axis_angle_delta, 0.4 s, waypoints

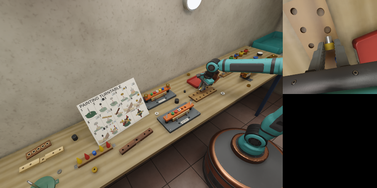R 198 448 60, 1 24 -97, 70 69 18, 20. Base. Camera -840 478 840, 69 34 -64, 36 -93 -11

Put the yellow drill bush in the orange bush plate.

position: -0.3 -0.3 0.1; rotation: -0.38 -0.77 0.52 18.6; gripper: 0.0
